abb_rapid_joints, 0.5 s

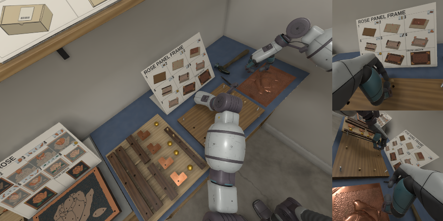R joints 35 38 -13 88 69 -80 -48, 685 -345 909, 0 0 -100, 52 85 0, 12, tips 25 36 133, 26 81 135, 8 55 93. L joints 34 13 -41 99 -6 -78 79, 713 -14 865, 22 -29 -93, -87 -50 -5, 0, tips 25 -44 133, 28 -67 135, 9 -55 81. Torso joints 556. Base. Camera 341 328 1607, 52 -16 -84, -52 -84 -16
T_ROB_R: MoveAbsJ [35.3,38.1,-13.2,87.6,69.2,-80.1,-47.8], vmax, fine, tool0;
T_ROB_R: g_MoveTo 11.7;
T_ROB_R: Set_thumb [24.6,35.5,133.0];
T_ROB_R: Set_index [26.2,80.8,135.0];
T_ROB_R: Set_middle [8.4,54.5,93.0];
T_ROB_L: MoveAbsJ [34.3,13.2,-40.8,98.6,-6.2,-77.9,78.9], vmax, fine, tool0;
T_ROB_L: g_MoveTo 0.0;
T_ROB_L: Set_thumb [24.6,-43.9,133.0];
T_ROB_L: Set_index [27.6,-67.5,135.5];
T_ROB_L: Set_middle [8.9,-54.9,81.2];
Set_torso [556.3];
Set_base [0.0,0.0,0.0];

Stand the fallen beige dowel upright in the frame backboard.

T_ROB_R: MoveAbsJ [35.3,38.2,-13.2,87.7,69.2,-80.1,-47.8], vmax, fine, tool0;
T_ROB_R: g_MoveTo 11.6;
T_ROB_R: Set_thumb [24.7,36.0,132.5];
T_ROB_R: Set_index [26.3,81.0,135.3];
T_ROB_R: Set_middle [9.1,54.6,92.7];
T_ROB_L: MoveAbsJ [45.8,16.4,-45.6,94.5,15.3,-82.2,50.4], vmax, fine, tool0;
T_ROB_L: g_MoveTo 0.1;
T_ROB_L: Set_thumb [24.7,-46.0,132.0];
T_ROB_L: Set_index [27.9,-65.4,134.4];
T_ROB_L: Set_middle [8.9,-54.9,82.9];
Set_base [-0.1,0.0,0.0];
